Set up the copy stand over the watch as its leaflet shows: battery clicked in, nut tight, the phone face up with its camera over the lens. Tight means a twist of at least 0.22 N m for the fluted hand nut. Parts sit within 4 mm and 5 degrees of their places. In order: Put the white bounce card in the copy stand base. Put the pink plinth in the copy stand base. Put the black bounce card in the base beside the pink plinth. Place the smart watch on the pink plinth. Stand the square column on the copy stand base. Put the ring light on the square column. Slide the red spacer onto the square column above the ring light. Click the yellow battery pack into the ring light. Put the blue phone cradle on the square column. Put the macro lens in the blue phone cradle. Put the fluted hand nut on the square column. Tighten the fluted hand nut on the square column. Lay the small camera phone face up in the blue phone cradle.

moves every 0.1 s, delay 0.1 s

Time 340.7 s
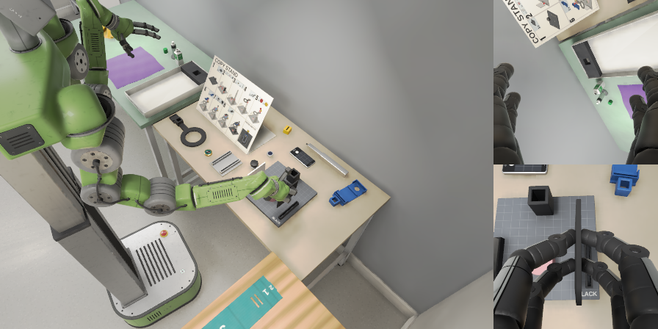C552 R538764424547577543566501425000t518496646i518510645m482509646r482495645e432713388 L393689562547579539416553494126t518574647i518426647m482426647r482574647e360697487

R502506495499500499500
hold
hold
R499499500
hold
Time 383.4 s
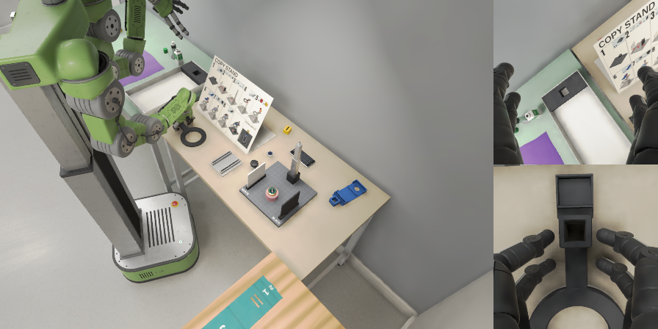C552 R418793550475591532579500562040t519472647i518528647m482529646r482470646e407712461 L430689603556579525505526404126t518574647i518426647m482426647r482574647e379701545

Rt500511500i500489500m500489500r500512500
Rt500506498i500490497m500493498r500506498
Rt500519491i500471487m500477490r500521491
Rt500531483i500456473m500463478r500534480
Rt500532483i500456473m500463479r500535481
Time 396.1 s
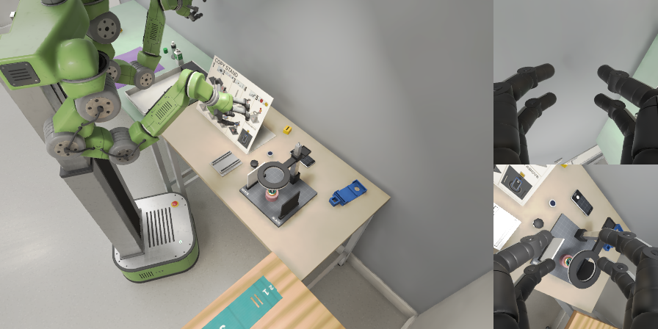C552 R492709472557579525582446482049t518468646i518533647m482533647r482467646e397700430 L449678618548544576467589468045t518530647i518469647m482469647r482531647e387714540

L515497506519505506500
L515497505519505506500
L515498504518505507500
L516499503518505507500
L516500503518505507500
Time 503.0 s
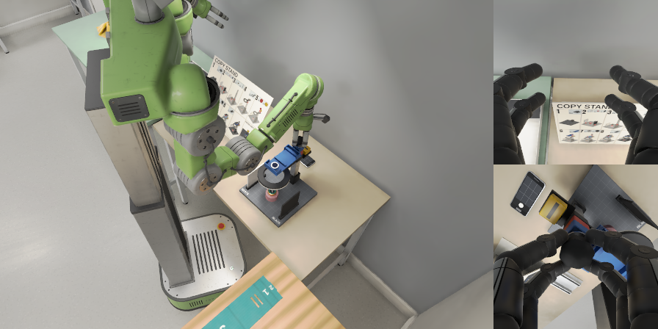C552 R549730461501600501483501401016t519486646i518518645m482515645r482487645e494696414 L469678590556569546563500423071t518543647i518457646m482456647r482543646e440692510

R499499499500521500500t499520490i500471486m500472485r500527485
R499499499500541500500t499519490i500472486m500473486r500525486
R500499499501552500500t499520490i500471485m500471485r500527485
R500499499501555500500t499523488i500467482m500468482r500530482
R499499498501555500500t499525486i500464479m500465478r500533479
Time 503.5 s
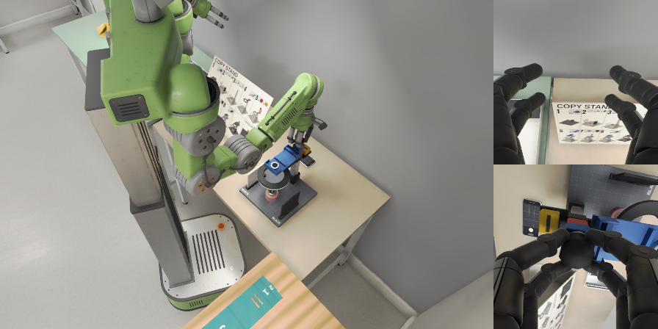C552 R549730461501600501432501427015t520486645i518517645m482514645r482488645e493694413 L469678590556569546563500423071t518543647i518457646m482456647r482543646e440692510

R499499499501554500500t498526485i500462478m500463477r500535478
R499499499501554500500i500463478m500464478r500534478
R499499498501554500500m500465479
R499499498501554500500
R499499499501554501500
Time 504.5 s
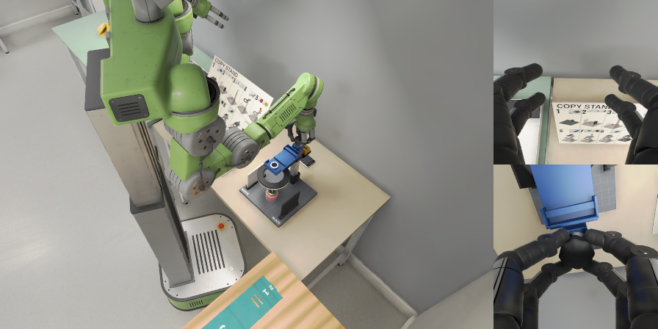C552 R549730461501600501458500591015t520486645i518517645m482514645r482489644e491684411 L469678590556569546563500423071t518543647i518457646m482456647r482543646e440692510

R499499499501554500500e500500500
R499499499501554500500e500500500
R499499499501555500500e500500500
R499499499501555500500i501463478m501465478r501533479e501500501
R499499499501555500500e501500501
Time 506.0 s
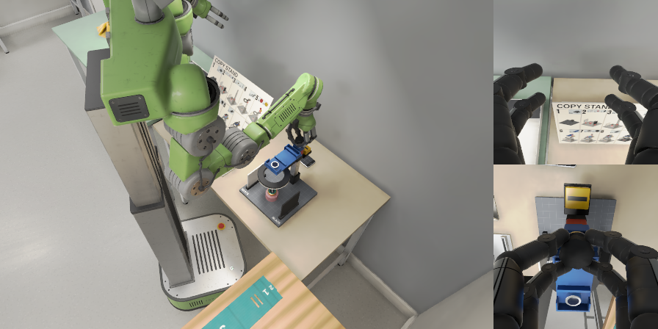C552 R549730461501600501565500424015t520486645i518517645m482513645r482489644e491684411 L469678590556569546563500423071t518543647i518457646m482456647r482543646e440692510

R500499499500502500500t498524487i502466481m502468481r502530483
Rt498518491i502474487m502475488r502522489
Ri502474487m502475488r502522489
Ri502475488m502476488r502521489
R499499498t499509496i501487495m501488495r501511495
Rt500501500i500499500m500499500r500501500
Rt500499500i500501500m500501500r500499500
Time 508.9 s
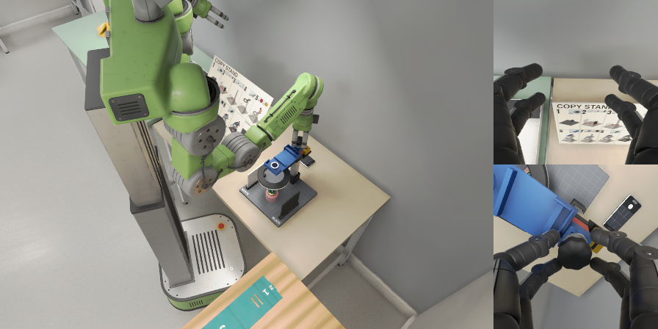C552 R549730461501600501513499599031t518476647i518523647m482524647r482476646e492689412 L470678590556569546563500423071t518543647i518457646m482456647r482543646e440692510

R499499499499446499500
R500499499499446499500
R500500499499446500500
R499500499499446500500
R499499498500446500500
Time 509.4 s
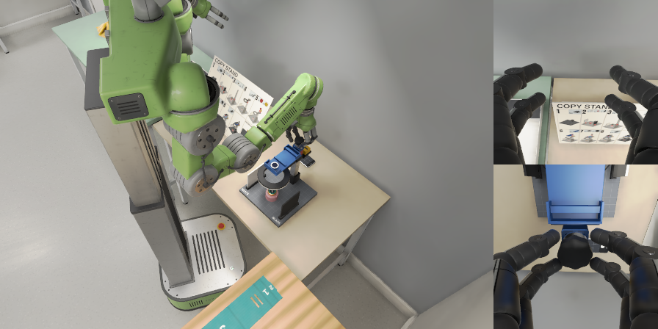C552 R549730461501600500425500566031t518476647i518523647m482524647r482476646e493691413 L469678590556569546563500423071t518543647i518457646m482456647r482543646e440692510

R499499498500446500500
R499499499500446499500
R499500499499446499500
R499500499499446500500
R499499499499446500500
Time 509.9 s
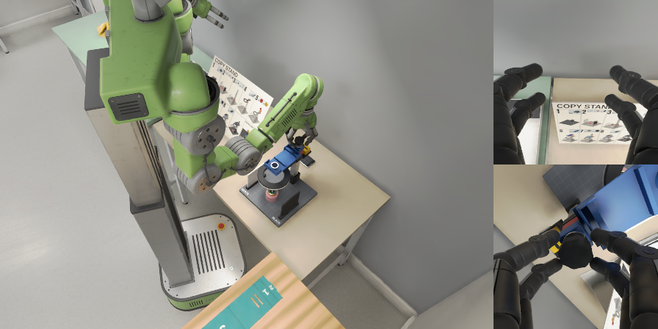C552 R549730461501600501403501476031t518476647i518523647m482524647r482476646e494696414 L469678590556569546563500423071t518543647i518457646m482456647r482543646e440692510

R499499499500446500500
R500499498500446499500
R500499498500446499500
R499499498500459500500
R499499499500480500500
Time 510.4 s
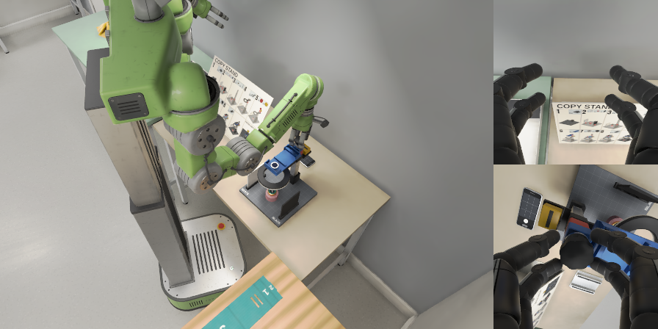C552 R549730461501600501465501406031t518476647i518523647m482524647r482476646e494697414 L469678590556569546563500423071t518543647i518457646m482456647r482543646e440692510

R499500499
hold
Rt500501500i500499500m500499500
Rt500506500i500495500m500494500r500505500
Rt500510500m500490500r500511500
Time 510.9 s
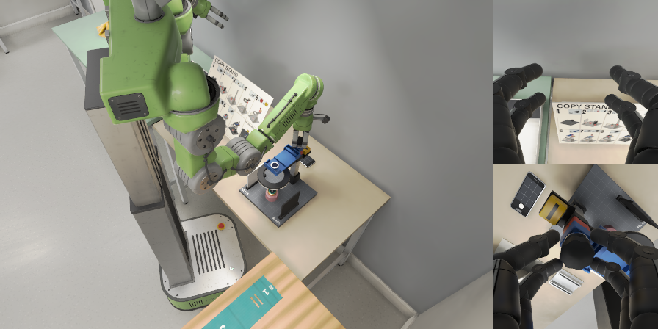C552 R549730461501600501482501402030t518477647i518523647m482523647r482476646e494697414 L469678590556569546563500423071t518543647i518457646m482456647r482543646e440692510

Rt500505500i500495500m500495500
Rt500505500i500495500r500504500
Rt500503499i500497499m500496499
Rt500515494i500479492m500478491r500518492
Rt500524487i500466482m500465481r500532482
Rt500520490i500473487m500472486r500525487
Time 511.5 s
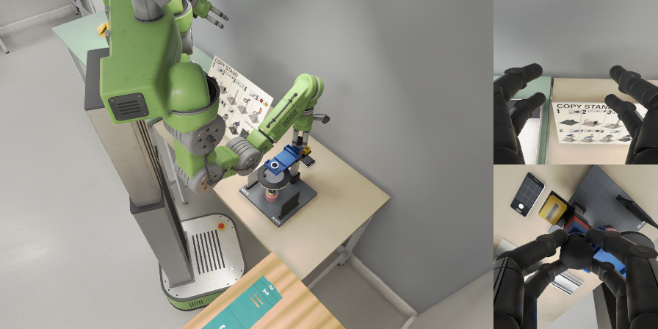C552 R549730461501600501482501402016t519485646i518517646m482516646r482485646e494697414 L469678590556569546563500423071t518543647i518457646m482456647r482543646e440692510

R499498499500514500500t500517492i500477489m500476488r500522489
R499497499500534500500t499515494i500479491m500478490r500521491
R499497499501549500500
R500497499501554500500t499516492i500477489m500476488r500523489
R500498499501554500500t499518491i500474487m500473487r500526487
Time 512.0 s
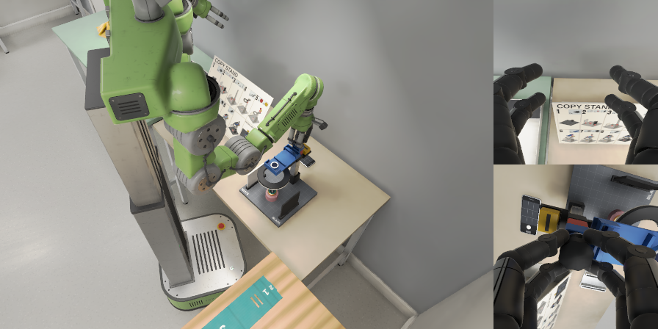C552 R549731461501600501436501423013t519486646i518516646m482515646r482486645e493695413 L470678590556569546563500423071t518543647i518457646m482456647r482543646e440692510

R499498499500554500500t499520490i500472486m500471485r500528486
R499497499500554500500i500472485r500528485
R499497499501554500500i500473486r500527486
R499497499501554500500t499519491m500472486r500526486
R499498498501554500500
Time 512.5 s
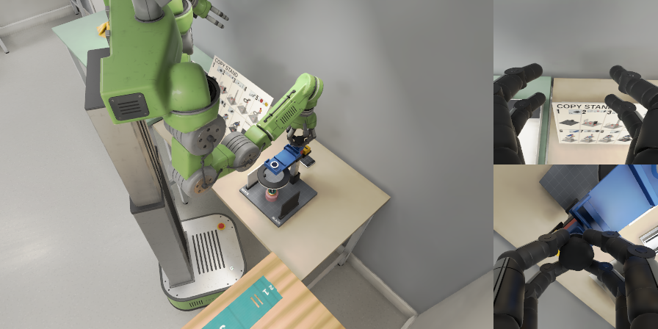C552 R549731461501600501400501508013t519487646i518515646m482514646r482486645e492689412 L470678590556569546563500423071t518543647i518457646m482456647r482543646e440692510

R499498498501555500500t499518491i501474487m501473486r501525487
R499498498501555500500
R499498499501554500500m501474487
R499498499501554501500e501494501
R499498499501554501500e502498501
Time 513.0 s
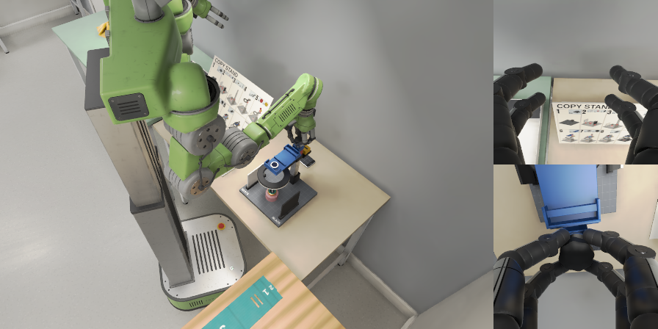C552 R549731461501600501451500587012t519487646i518515646m482514646r482487645e491683411 L470678590556569546563500423071t518543647i518457646m482456647r482543646e440692510

R500498499501554500500e502501501
R500498499501554500500e501499501
R499498499501554500500e501499501
R499497499501554500500e501499501
R499497499501554500500i501474487m501473487r501525488e501499501
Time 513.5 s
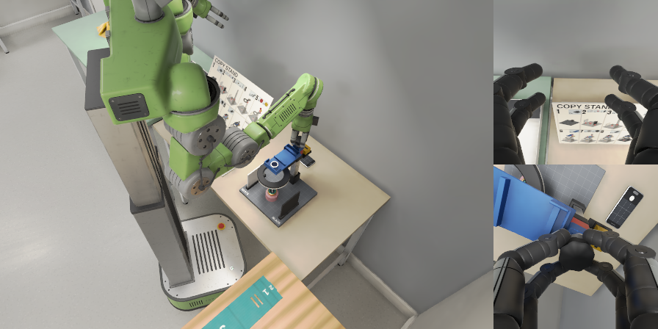C552 R549731461501600500544499590012t519487645i518515646m482514646r482487645e491683411 L470678590556569546563500423071t518543647i518457646m482456647r482543646e440692510

R499497499501555500500e501500501
R499498499501555500500e501499500
R499498499501554500500i501474487m501474487r501525488e500499500
R499498498501554500500i501474487m501474487r501525488e500499500
R499498498501555500500t499517492i501475487m501474487r501524488e500499500
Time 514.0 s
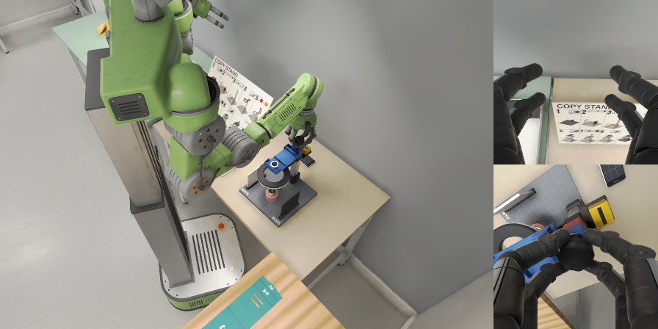C552 R549731461501600500599499514012t519487645i518515646m482514646r482487645e491683411 L470678590556569546563500423071t518543647i518457646m482456647r482543646e440692510

R499498499501555500500i501475487m501474487r501524488e501500501
R499497499501554500500i501475487m501475487r501524488e501499501
R499497499501553500500i501475488m501475487r501524488e501499501
R499497498500541500500i501475488m501475487r501524488
R499498498500520500500
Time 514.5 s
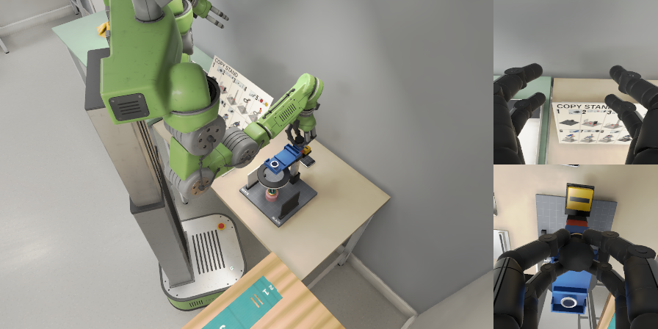C552 R549731461501600501568500427011t519487645i518515645m482513646r482487645e491683411 L470678590556569546563500423071t518543647i518457646m482456647r482543646e440692510

hold
Rt499510496i500486494m500483493r500514494
R500498499500500500500t499508497i500488495m500486494r500511495
Rt499507497i500490496m500488495r500509496
R499498499t499504499i500494498m500492497r500506498
Rt500501499i500498499m500498499r500502499
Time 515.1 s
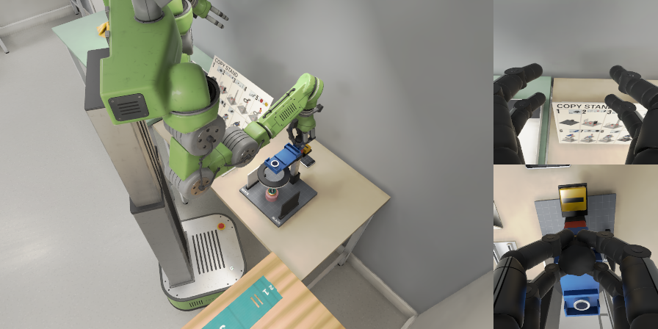C552 R549731461500600500561500421002t519491644i518509644m482509644r482493643e491682411 L469678590556569546563500423071t518543647i518457646m482456647r482543646e440692510

Rt500499500i500501500m500501500r500499500
Rm500501500
Rt500499500i500501500m500501500r500499500
Rt500498500i500502500m500502500r500498500
Rt499492500i500507500m500508500r500492500
Rt499488501i500512501m500512501r500487501
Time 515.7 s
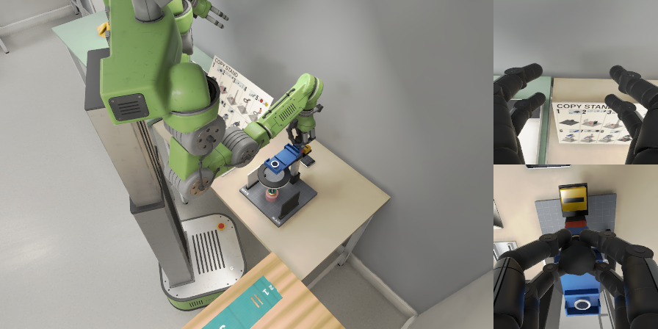C552 R549731461500600501561500421008t520488645i518512645m482512645r482490644e491682411 L470678590556569546563500423071t518543647i518457646m482456647r482543646e440692510

Rt499489502i500514502m500513501r500486502
Rt500494502i500512502m500510501r500491502
R499500498500495500500i500504501m500504500r500497501
R499500499500477500500i500498500m500499500
R499500499500458499500
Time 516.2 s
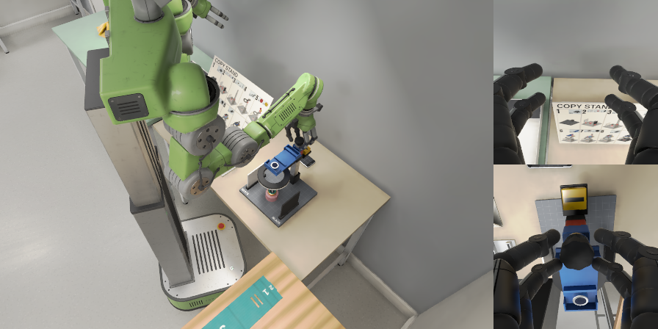C552 R549730461501600501566500425035t519476647i518527647m482526646r482476646e491682411 L469678590556569546563500423071t518543647i518457646m482456647r482543646e440692510

R499500499499447499500
R499500498499446500500
R499499498499446500500
R499499499500446500500
R499500499500446500500
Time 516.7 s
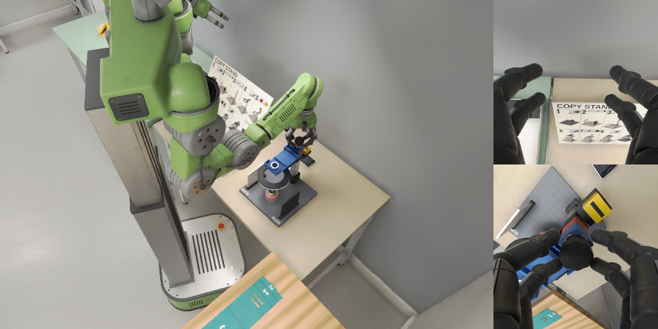C552 R549730461501600500600499507031t519476647i518524647m482524646r482476646e491686412 L469678590556569546563500423071t518543647i518457646m482456647r482543646e440692510

R500500499500446500500
R500500498499446500500
R499499498499446499500
R499499499499446499500e500503501
R499500499499446500500
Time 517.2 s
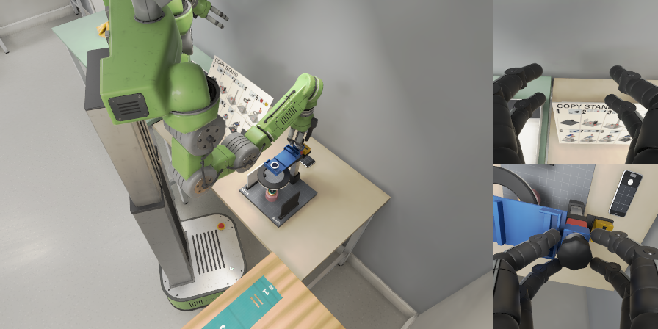C552 R549730461501600501550499586031t519477647i518524647m482524646r482476646e492690412 L470678590556569546563500423071t518543647i518457646m482456647r482543646e440692510

R499499499499446500500e501499500
R499500498500446500500e500499500
R499499499500446500500e500498500
R499500498499446500500e500499500
R500499499499447499500
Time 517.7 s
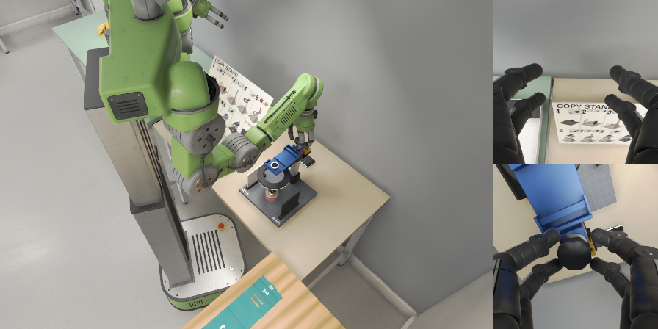C552 R549730461501600501457500590031t519477647i518524647m482524646r482476646e492690412 L469678590556569546563500423071t518543647i518457646m482456647r482543646e440692510

R500499499500447499500
R499499499500446500500
R499499499499445500500
R499500499499446500500
R499499499500446499500
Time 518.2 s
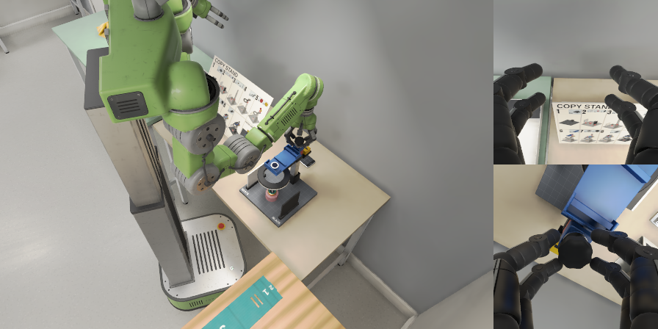C552 R549730461501600500401500515031t519477647i518524647m482524646r482476646e493693413 L469678590556569546563500423071t518543647i518457646m482456647r482543646e440692510

R499499498500446499500
R499499498499446499500
R500500499499446500500
R499500499499446500500
R499499499500446500500
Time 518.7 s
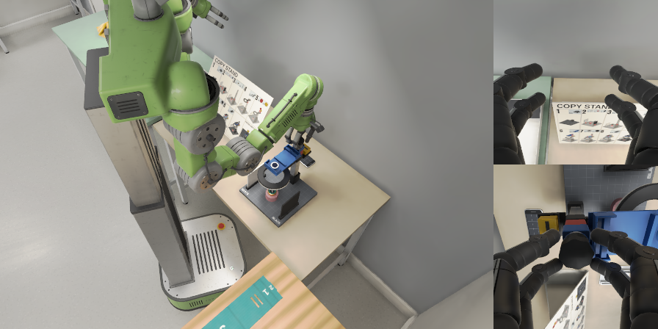C552 R549731461501600500431501427031t519477647i518524647m482524646r482476646e494696414 L469678590556569546563500423071t518543647i518457646m482456647r482543646e440692510

R499499498500451500500
R500499498500470500500
hold
hold
R499500499t500501500
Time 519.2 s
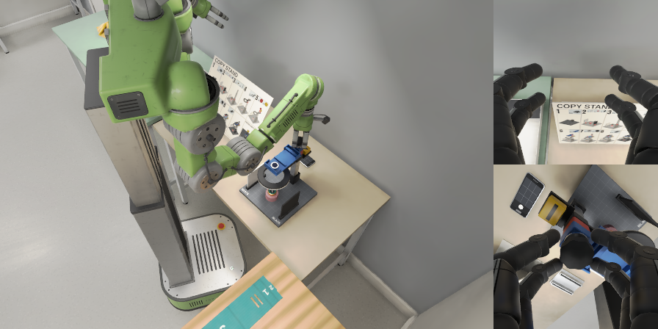C552 R549730461500600501480501402031t519477647i518524647m482524646r482476646e494696414 L469678590556569546563500423071t518543647i518457646m482456647r482543646e440692510

Rt500505500i500494500m500495500r500505500
Ri500490500m500490500r500510500
Rt500505500i500494500
Rt500505500i500499500m500496500r500504500
Rt500503500i500499500m500499500r500501500
Rt500513494i500479491m500480491r500519491
Rt500523488i500463480m500464480r500534481
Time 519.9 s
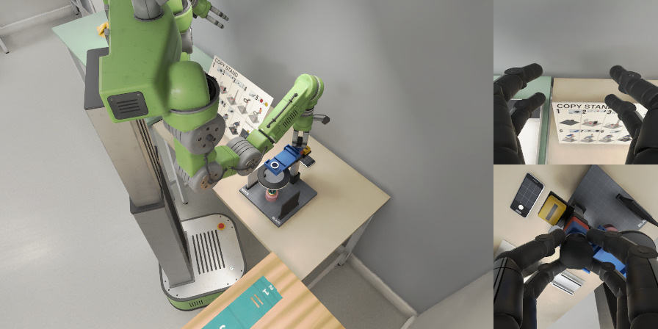C552 R549730461500600501480501402020t519483647i518519647m482518647r482483647e494697414 L469678590556569546563500423071t518543647i518457646m482456647r482543646e440692510

Rt500521489i500467482m500467482r500531483
R499498499500513499500t499516492i500474487m500474487r500526487
R499497499500534500500m500478489r500524488
R499497499501549500500t498509496i500484492m500484492r500517492
R500497499501554499500
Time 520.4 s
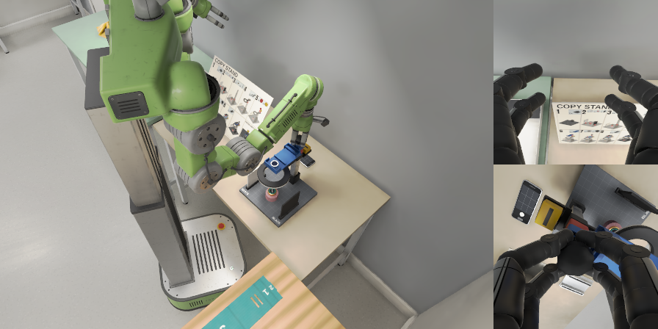C552 R549731461500600500460500408001t520491643i518508643m482508643r482491643e494696414 L470678590556569546563500423071t518543647i518457646m482456647r482543646e440692510

R500497499501554499500t499510495i500482491m500483491r500518491
R500497499501554500500t499511495i500481490m500481490r500520490
R499497499501554500500
R499498499500554500500t499510495i500482491m500483491r500518491
R499498499500554500500t499509496i500483492m500484492
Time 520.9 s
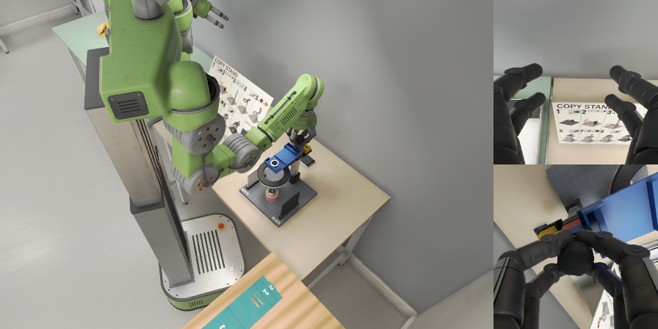C552 R549731461500600501402500481001t520491643i518508643m482508643r482492643e492691412 L470678590556569546563500423071t518543647i518457646m482456647r482543646e440692510

R499498498500554500500i500484492r500516492
R499498498500554500500t499508497i500485493m500485493
R499498498501554500500i500486493m500486493r500515493
R499498499501554500500t499507496r500514493
R499498499500554500500t499507497i500487494m500487494r500513494
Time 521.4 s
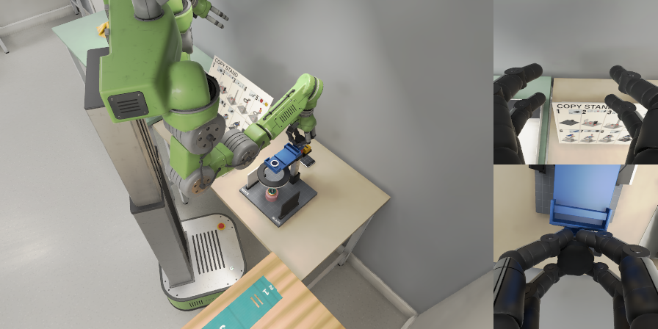C552 R549731461501600501429500570001t520491644i518508643m482508643r482492644e491685411 L470678590556569546563500423071t518543647i518457646m482456647r482543646e440692510

R499498499500554500500t499506497i500488494m500488494e501495501
R499498498501553500500i500488495m500489495r500512495e501499501
R499498499501554500500e501501500
R499498499501555500500e501498501
R499498499501554500500e501500501
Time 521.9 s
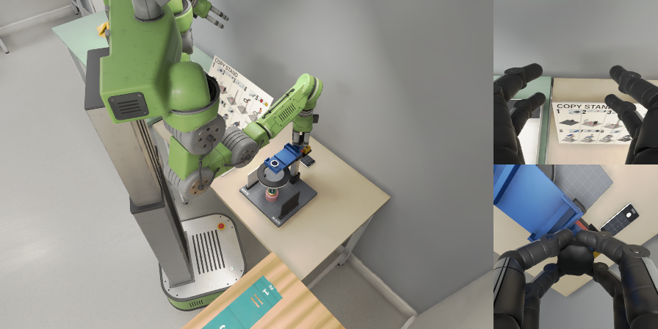C552 R549731461501600500517499599002t520490644i518508643m482508643r482491644e490683411 L470678590556569546563500423071t518543647i518457646m482456647r482543646e440692510

R499498498501554500500t499505498i500489495e501499501
R499498499501554500500e501500501
R500498499501555500500r500511495e501500501
R499498499501554500500m500490495e501499501
R499498498501554500500e501500500
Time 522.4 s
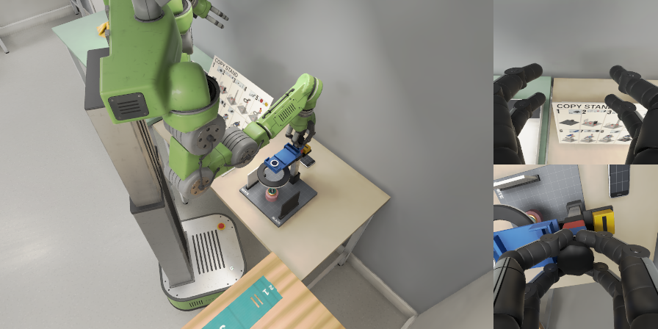C552 R549731461501600500591499541002t520490644i518508643m482508643r482491644e491683411 L470678590556569546563500423071t518543647i518457646m482456647r482543646e440692510

R499498498501554500500e501499500
R499498499501554500500t499501500i500495498m500496498r500505498e501500500
R499498499501554500500e501500500
R499498499501554500500e500499500
R500498498501541500500
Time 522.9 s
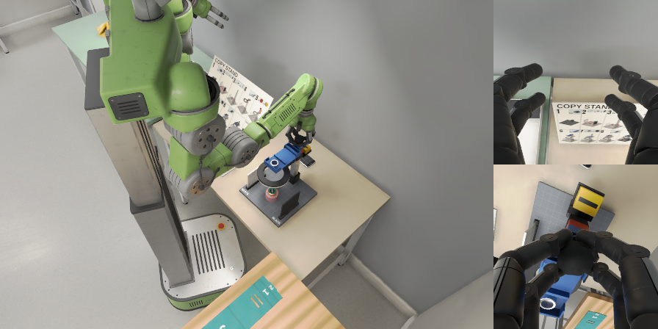C552 R549731461501600500586500449002t520490644i518508643m482508644r482491644e491683411 L470678590556569546563500423071t518543647i518457646m482456647r482543646e440692510

R499498498500520500500
hold
R499497499t499503498i500494497m500494497r500507497
Rt499507498i500489496m500490496r500511496
Rt499504498i500492497m500492497r500508497
Rt499497501i500502500m500502500r500499500
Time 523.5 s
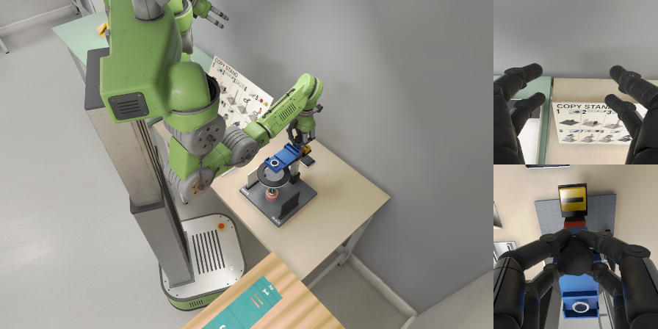C552 R549731461501600500561500421002t520490644i518508644m482508644r482491644e491682411 L470678590556569546563500423071t518543647i518457646m482456647r482543646e440692510

R499498499t499489502i500512502m500512502r500488502
Rt499487503i500515503m500515503r500485503
Rt499488502i500516503m500515503r500485503
Rt499494500i500511501m500511501r500490501
Rt500499500i500504500m500504500r500497500
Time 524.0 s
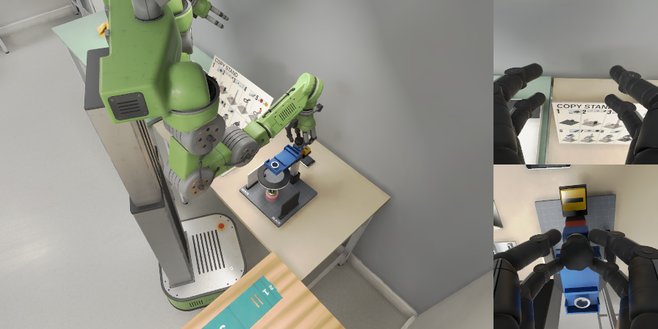C552 R549731461501600501561500421031t519476647i518523647m482523647r482477647e491682411 L469678590556569546563500423071t518543647i518457646m482456647r482543646e440692510

Ri500499500m500499500r500501500
R499500498500487500500
R499500498500467500500r500502500
R499500498500453500500
R499499499500449499500
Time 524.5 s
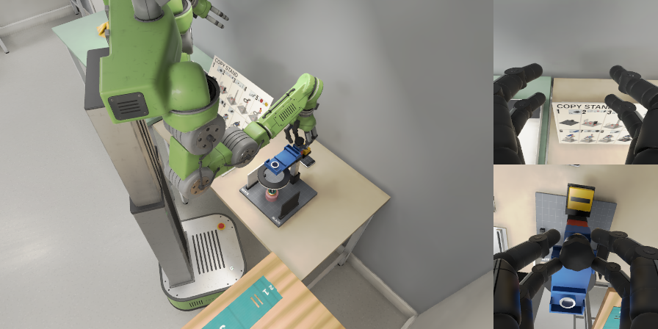C552 R549731461500600501582500443031t519477647i518524647m482524647r482476647e491683411 L470678590556569546563500423071t518543647i518457646m482456647r482543646e440692510

R499499499500448499500
R499499499499448500500
R500500498499448500500
R500500499499447500500
R499500498499448500500
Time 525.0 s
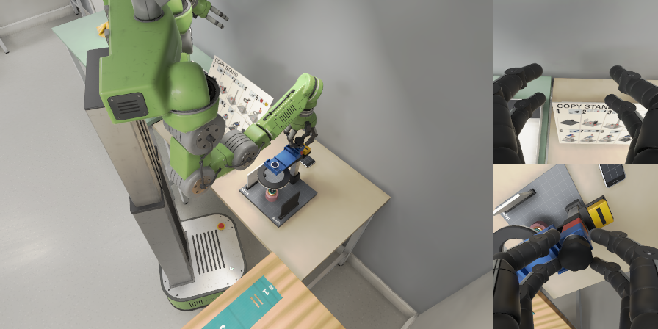C552 R549731461501600500595499532031t519477647i518524647m482524647r482476647e491686412 L469678590556569546563500423071t518543647i518457646m482456647r482543646e440692510

R499499499500448500500
R499499499500448500500
R499499499500448500500
R499499498499448500500e500502501
R500499498499448499500
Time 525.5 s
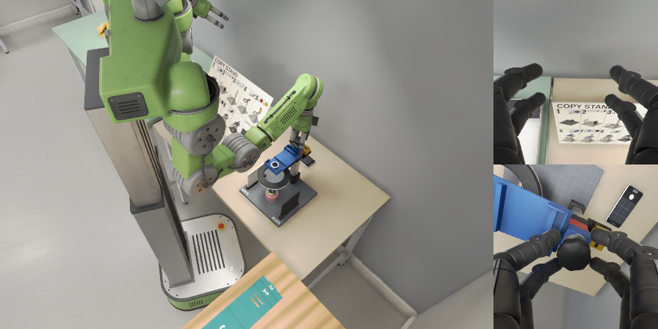C552 R549731461500600501530499595031t519477647i518524647m482524647r482476647e492690413 L469678590556569546563500423071t518543647i518457646m482456647r482543646e440692510

R499500499500447499500e499499500
R499500499500448500500
R499499499499461500500
R500499498500481500500
R499499499
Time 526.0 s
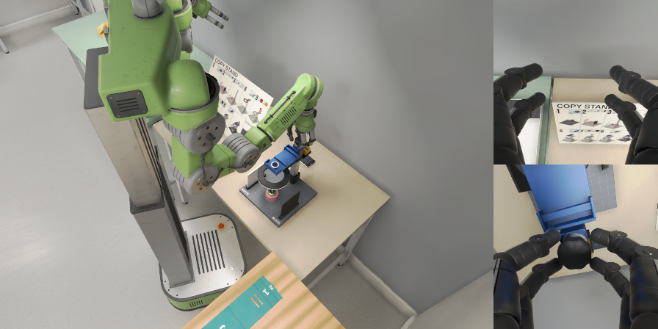C552 R549731461501600500451500587031t519477647i518524647m482524647r482476647e492691413 L469678590556569546563500423071t518543647i518457646m482456647r482543646e440691509

hold
hold
hold
Rt500504500i500496500m500496500r500504500
Rt500505500i500491500m500494500r500506500
Rt500505500i500495500
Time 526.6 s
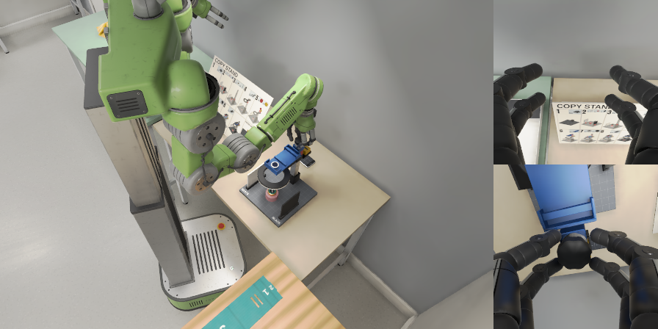C552 R549731461501600501450499587028t519479647i518522647m482522647r482478647e492691413 L469678590556569546563500423071t518543647i518457646m482456647r482543646e440691509

Rt500505500i500495500m500494500r500506500
Rt500501500i500499500m500497500r500503500
Rt500511496i500483494m500485494r500516494
Rt500519491i500471485m500473486r500527486
Rt500521489i500468483m500471484r500529484
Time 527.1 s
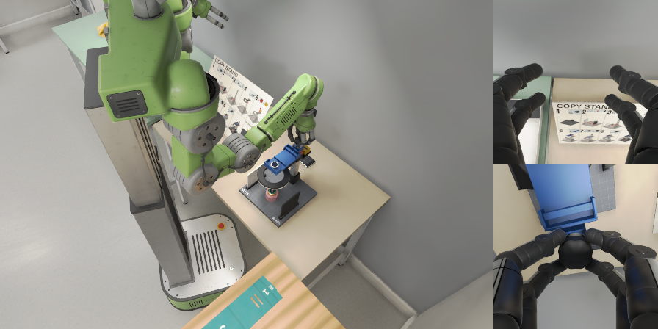C552 R549731461500600501450499587017t519483646i518516647m482515646r482484646e492691413 L469678590556569546563500423071t518543647i518457646m482456647r482543646e440691510

R500499499500503499500t499518491i500472485m500476487r500526486
R500498499500517499500t499517492i500473487m500477489r500525488
R499497499500531500500t499520490i500469483m500472485r500529484
R499497498501537500500t499519491i500470484m500474486r500528485
R499497499501535500500t499518491i500472485m500475487r500527486
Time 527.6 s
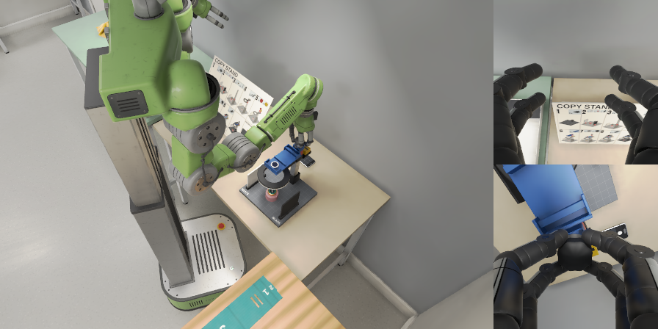C552 R549731461501600500477500597012t519485645i518514645m482513645r482486645e492690412 L470678590556569546563500423071t518543647i518457646m482456647r482543646e440691510

R499497499501522500500t499518492m500476488
Ri500473486r500525487
Rt499516492i500475485m500476486r500524486
Rt499512494i500481490m500482490r500517491
Rt499513494i500480489m500481490r500519490
Rt499509496i500484492m500485493r500514493
R499497498i500485493m500486493r500513494
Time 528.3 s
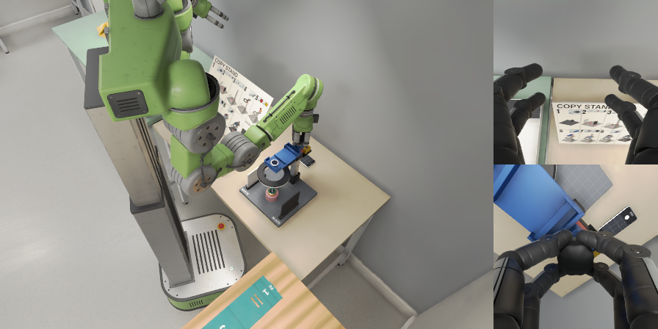C552 R549731461501600501503499600003t519489643i518509643m482508643r482492643e491688412 L470678590556569546563500423071t518543647i518457646m482456647r482543646e440691510

R499496498t499508496i500486493m500487494r500512494
hold
Ri500487494r500512495
Rt499508497i500486494r500512494
hold
R499497499500511500500
R499497499500529500500
